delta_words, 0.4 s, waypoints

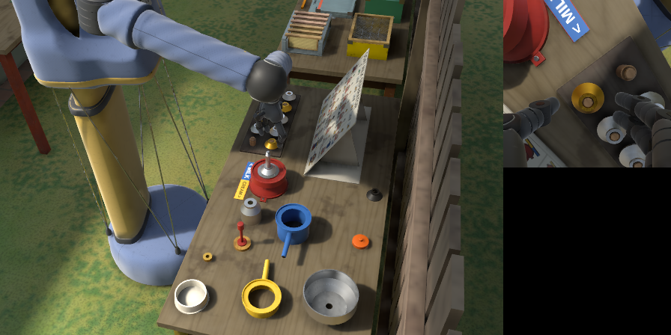R 24 1446 1624, 0 100 0, -57 0 82, 81, tips 0 -53 177, 15 51 178, -15 51 178. Base. Camera 1507, -3 71 71, 100 4 0

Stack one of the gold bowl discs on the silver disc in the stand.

R down 12 away 1 tipaway 0 close 9t500505500i500495500m500495500 B500500500
